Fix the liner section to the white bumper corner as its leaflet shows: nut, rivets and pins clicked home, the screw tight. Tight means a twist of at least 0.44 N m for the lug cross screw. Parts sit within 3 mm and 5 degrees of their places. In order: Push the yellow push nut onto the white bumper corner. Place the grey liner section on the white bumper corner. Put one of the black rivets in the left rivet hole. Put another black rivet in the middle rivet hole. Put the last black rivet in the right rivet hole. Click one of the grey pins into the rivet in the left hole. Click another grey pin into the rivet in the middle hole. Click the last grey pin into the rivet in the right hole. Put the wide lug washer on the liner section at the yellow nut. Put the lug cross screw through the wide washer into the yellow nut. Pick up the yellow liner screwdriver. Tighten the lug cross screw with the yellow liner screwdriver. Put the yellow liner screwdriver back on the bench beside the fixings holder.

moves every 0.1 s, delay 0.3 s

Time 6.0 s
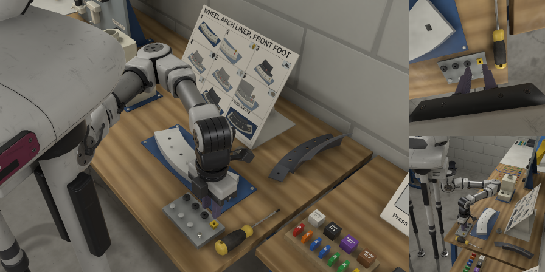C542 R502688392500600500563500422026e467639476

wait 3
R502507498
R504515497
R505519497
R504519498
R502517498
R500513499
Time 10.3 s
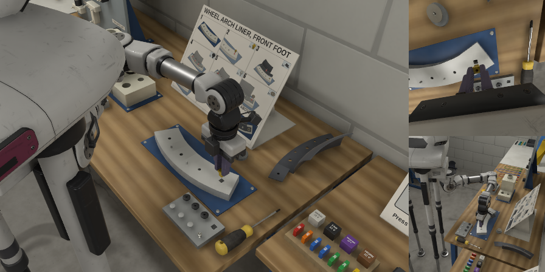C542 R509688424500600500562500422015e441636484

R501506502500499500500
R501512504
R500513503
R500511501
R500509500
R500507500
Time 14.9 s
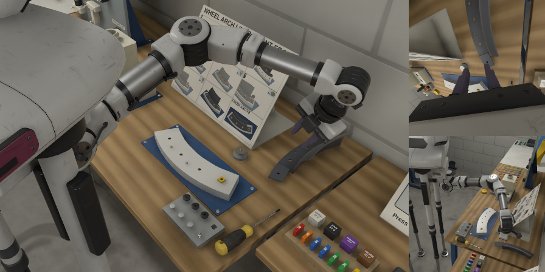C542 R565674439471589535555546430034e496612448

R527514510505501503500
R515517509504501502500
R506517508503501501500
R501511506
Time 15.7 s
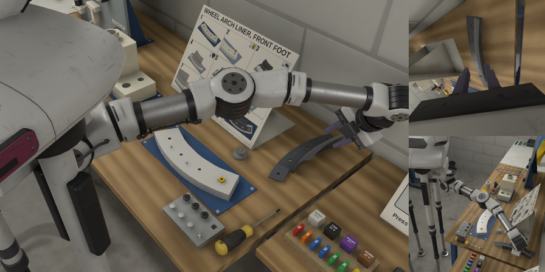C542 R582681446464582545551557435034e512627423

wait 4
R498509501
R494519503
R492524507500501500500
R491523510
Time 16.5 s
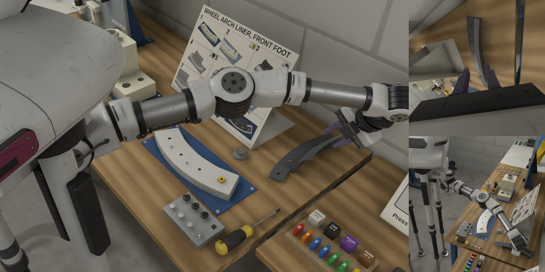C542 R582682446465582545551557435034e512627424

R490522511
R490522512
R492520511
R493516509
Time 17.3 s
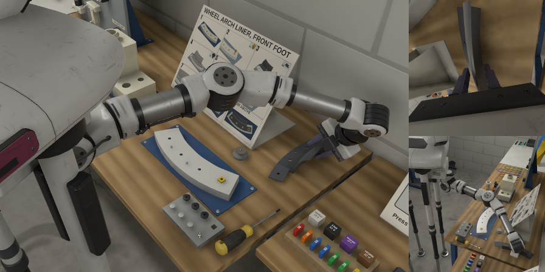C542 R575699453465582545550557435034e507631436

R500500500500500500466
hold
hold
hold
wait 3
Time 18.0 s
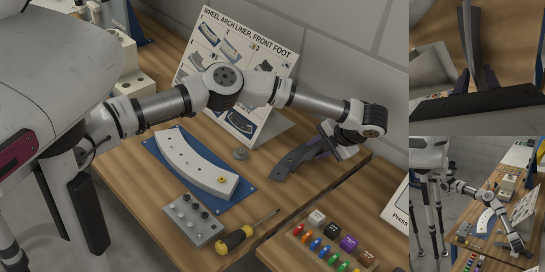C542 R575699453465582545550557435023e507631436

hold
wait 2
R499490500
R497478499
R487467495
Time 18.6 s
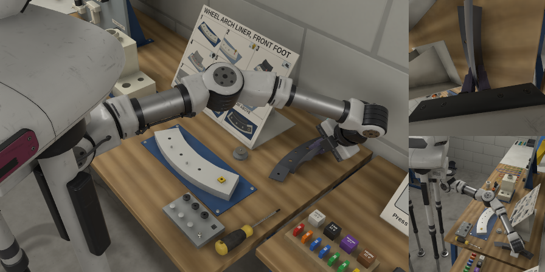C542 R575699453465582545550557435008e507631436

R476463490
R467461488e477456522
R463462486500499501500e475455518
R461462485500497501500e474461516
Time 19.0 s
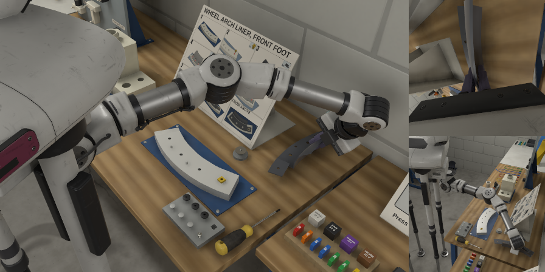C542 R572689452466582545550557435008e502622442

R462463484499494500500e473467515
R461464484497486497500
R459467484496478494500e468478520
R454475489496469493500e463485525
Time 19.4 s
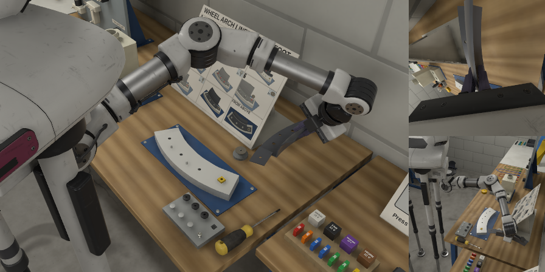C542 R556673446465582545552557436008e491605450

R450486495496464494500e457487527
R451500503495461496500e455492528
R454512509495459498500e455499527
R459522516496458500500e458505525
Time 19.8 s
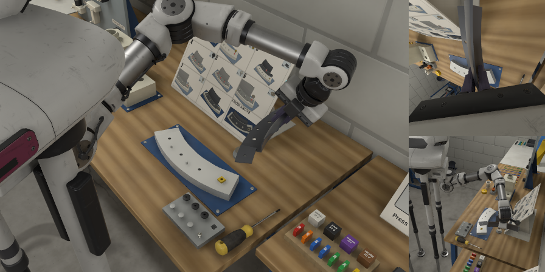C542 R538661441460587528576548456008e475596460

R463528521497459503500e461515525
R465530523497461505500e462520524
R465530523497464506500
R467529522498469507500
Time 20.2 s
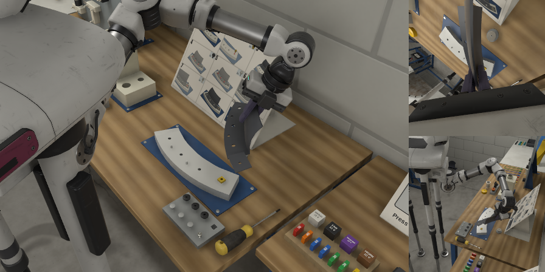C542 R520666446455589497589545504008e457598471

R470527521498475507500
R478523516499484505500
R487518510500491503500
R494509504
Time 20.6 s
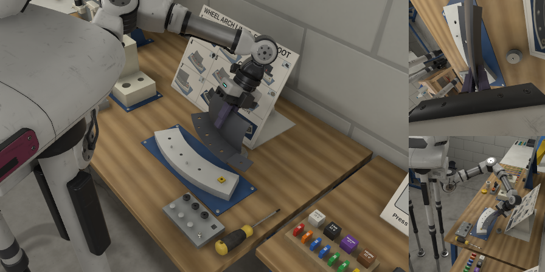C542 R505679455454584471572554543008e443606478

R499503501
hold
R500500500
hold
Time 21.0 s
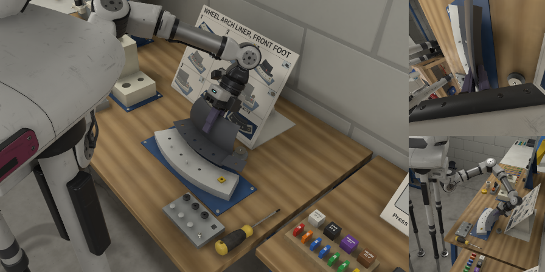C542 R500685459455582465564557551008e440608479

hold
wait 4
R491501492499500501500
R482502485499499501500
R479503482
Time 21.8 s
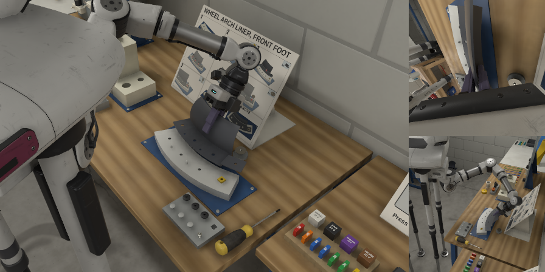C542 R500685459455582465565557551008e440608479

R482503484e484501502
R489505490e489509504
R495506496e495512504
R499507499e499511503
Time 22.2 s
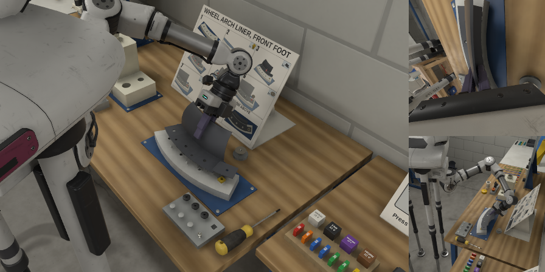C542 R493687453455582464564558551008e434607480

R500507500e501507502
R500505500
hold
hold
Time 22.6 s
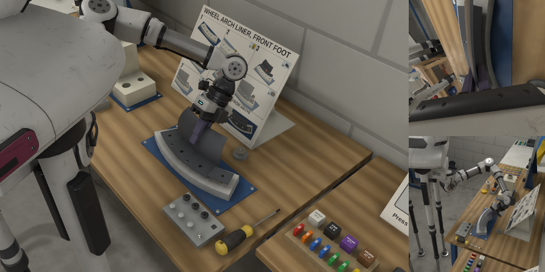C542 R491690452454581464564558551008e433612481

hold
R501503500
R501506500
R501505500
hold
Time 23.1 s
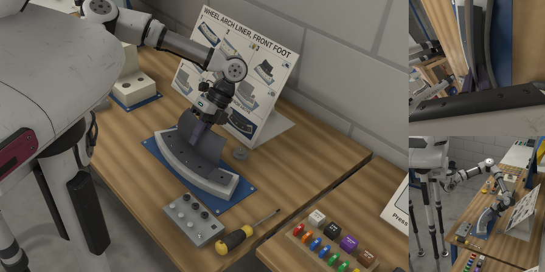C542 R491690452454581464564558551008e433612481

hold
R501501499500499500517
hold
R501500499
hold
R500500500
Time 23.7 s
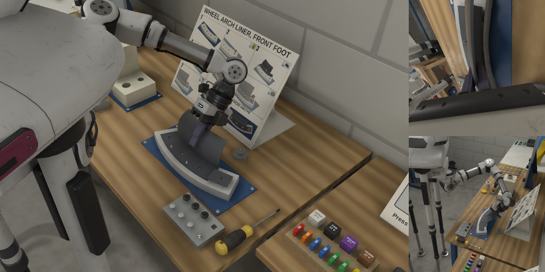C542 R491691452454581464563558551008e433612482

hold
hold
hold
R505492504
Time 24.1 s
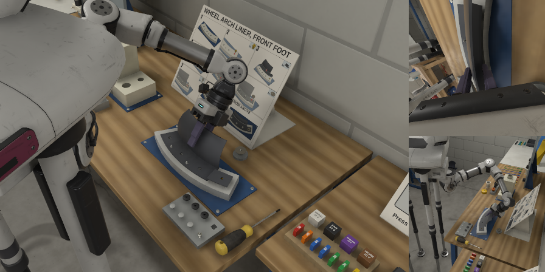C542 R492691452454581464563558551025e433613482

R510482508
R515472512
R518466515
R519464515
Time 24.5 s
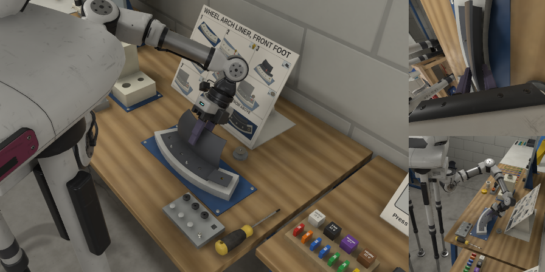C542 R494688453454581464563558551025e434611481

R518465513
R511470508
R504478504e503488495
R500488501
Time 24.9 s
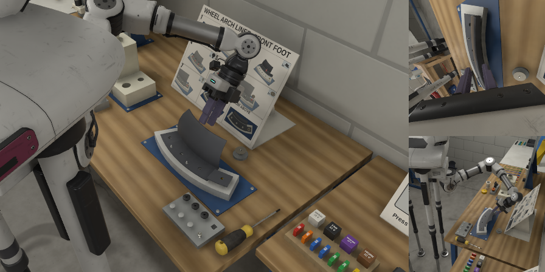C542 R501673459455581464563558551025e439606479

hold
hold
hold
B497502500
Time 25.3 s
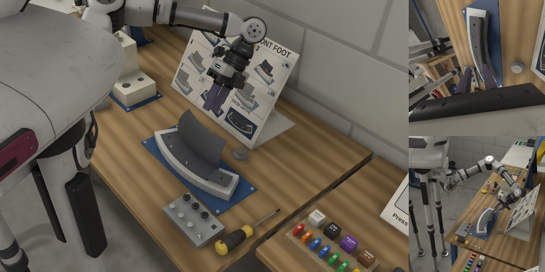C542 R502667460454581464563558551025e439603478

B487506500
B473512500
B459518500
B450522500
B446523500
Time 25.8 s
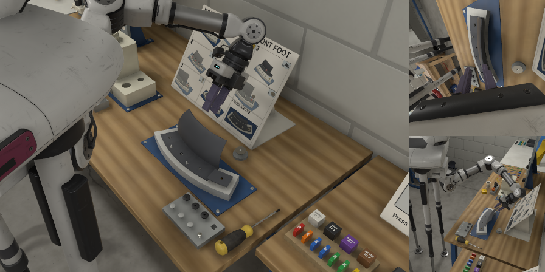C542 R500667458454581464563559551025e435603474

B447523500
B452521500
B461517500
B473512500
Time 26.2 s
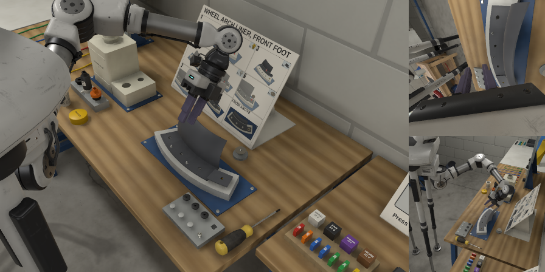C542 R481667444454581464563558551025e416603459

B488506500
hold
hold
hold
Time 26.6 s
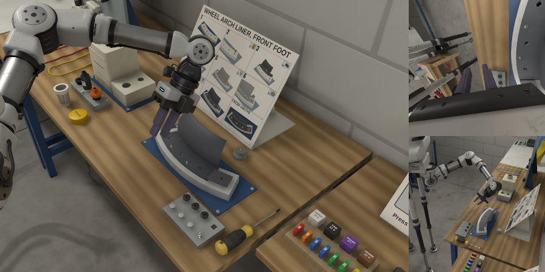C542 R468667433455581464563558551025e405603451

hold
hold
hold
R505506494499506495500
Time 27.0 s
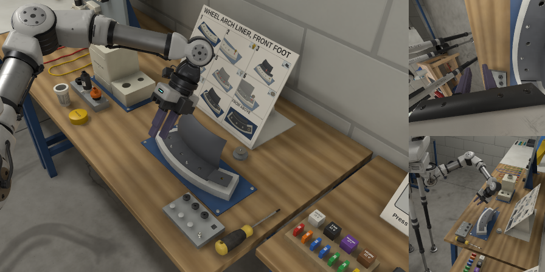C542 R469667434454581464563558551025e406603451

R509512487497514489500
R512517483496523484500
R514519483495528480500
R514518483496532479500
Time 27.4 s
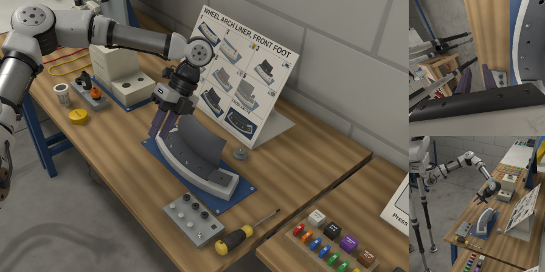C542 R470669432456583466569555547025e406605452

R514517484497534479500e496515505
R514517484498535480500e498513504
R513516485500535482500
R513516485502536483500
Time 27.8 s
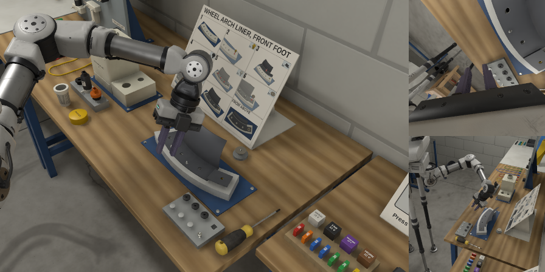C542 R475676425469592476594534508025e404612454

R514517484503537484500
R514518483504536486500
R514518483505533488500
R510519487505524491500
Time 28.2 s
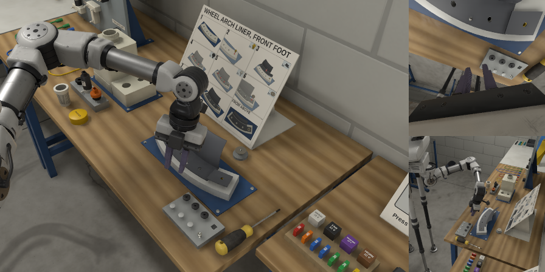C542 R481683418485598489590509458025e405618456

R506519493503514495500
R502512497501506498500
R501504499500502499500
hold
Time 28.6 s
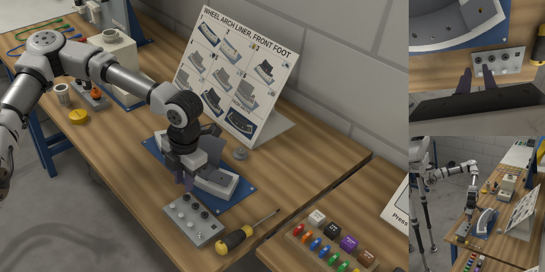C542 R486691412499600499566500425025e408622456

hold
hold
hold
hold
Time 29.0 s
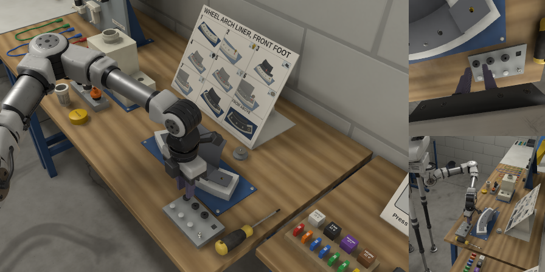C542 R486693411500600500563500422025e408623456

hold
R501507501
R502513502
R502515501
R501513500
R500508500
hold
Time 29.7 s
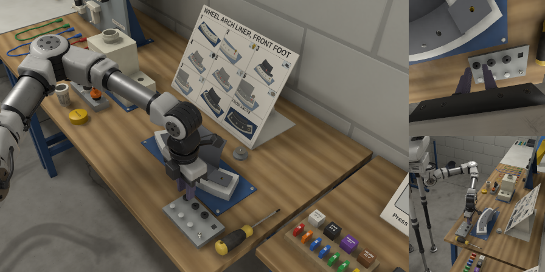C542 R487697412500600500563500422025e409625456

hold
R499500500500500500475
hold
hold
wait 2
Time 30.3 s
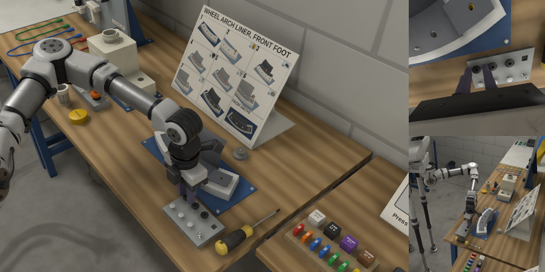C542 R487700412500600500563500422025e409626456

hold
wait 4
R501498500
R501495500
R500492500
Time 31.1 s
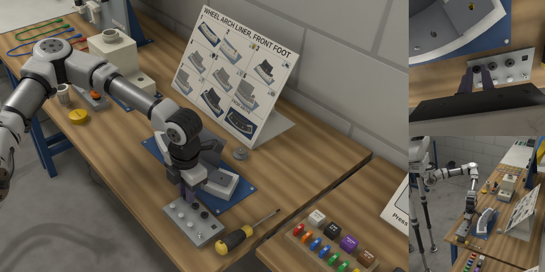C542 R487700412500600500563500422019e409626456

R499489501
R499483502
R499478507
R495479522500501500500
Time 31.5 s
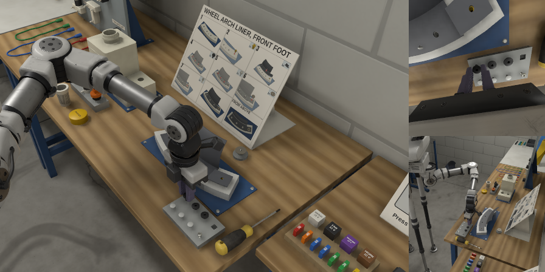C542 R487696412500600500563500422019e408624456

R490483539500502500500
R487487548500504500500
R486489550500504500500
R486492551500504501500
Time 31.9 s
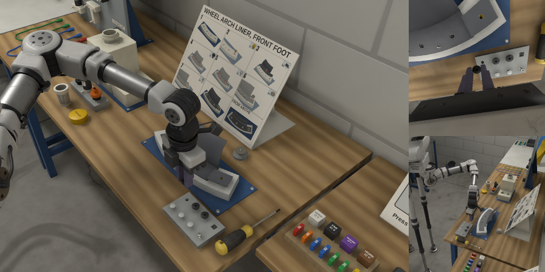C542 R485688421500600500562500421019e401620457

R486495552501504501500
R487498552501505500500
R486500552501504500500
R487504549500503500500
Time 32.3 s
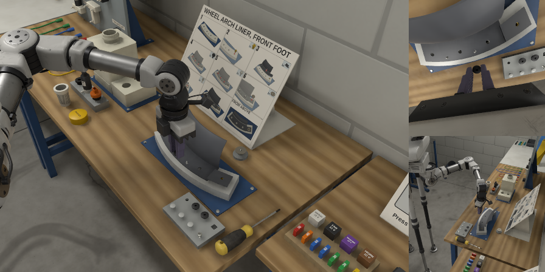C542 R479684443500600499557500418019e390620457

R489508544500503500500
R493514529
R496516514501501500500
R499511504
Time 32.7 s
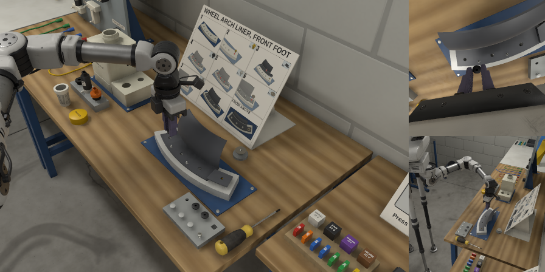C542 R474686464500600499552500415019e383623457

R500504501
hold
hold
hold
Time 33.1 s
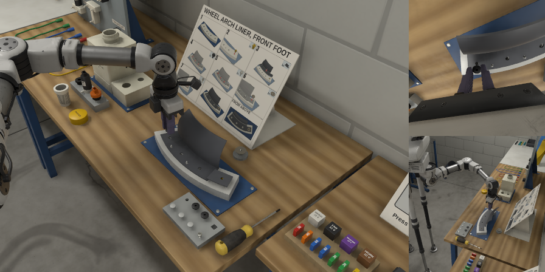C542 R473690467500600500551500414019e383625457

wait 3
R500505500
R500510500
R500511500
R500508500
R500504500
hold
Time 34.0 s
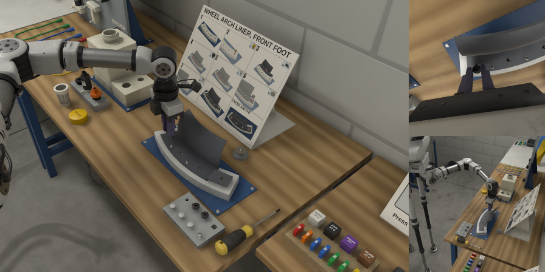C542 R473694467500600500551500414019e383627457

hold
R500504500
R500508500
R500509500
R500508499
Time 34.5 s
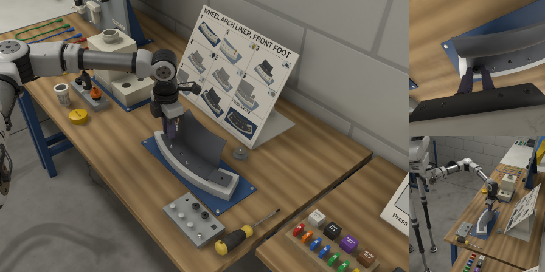C542 R473695467500600500551500414019e383628457

R500506499
hold
hold
R501501499
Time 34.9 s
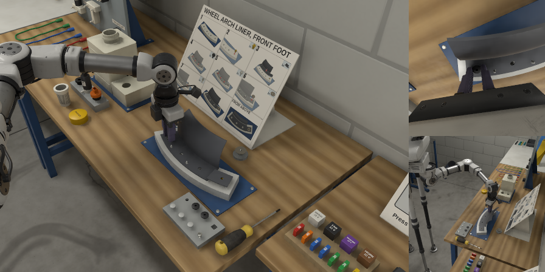C542 R473697468500600501551501414019e383629457

R501499499
hold
R501498499
R501498499500500499500
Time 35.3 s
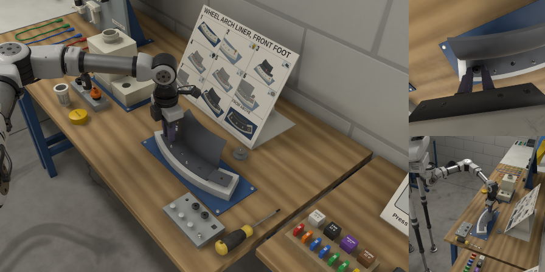C542 R473698468500600500551500414019e383629457

hold
R500500500500500500500
hold
hold
hold
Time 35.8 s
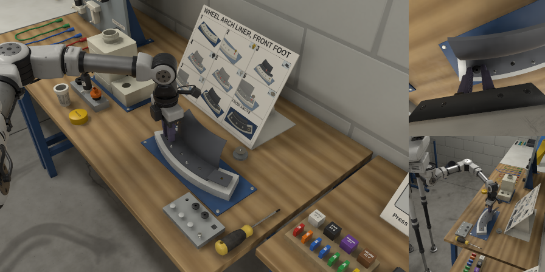C542 R473698468500600500551500414019e383629457

R500500500500500500514
R500500500500500500508
hold
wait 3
R501489498
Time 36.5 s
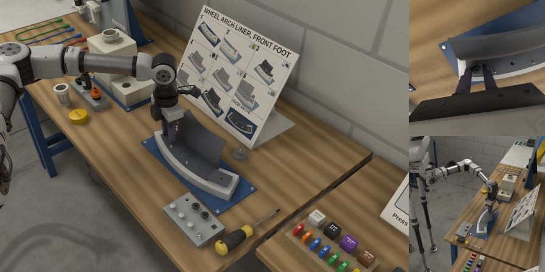C542 R473698468500600500551500414027e383629457

R503479494
R507477481500499500500
R511483466500498500500
R514492456500497500500
R515498453500497500500
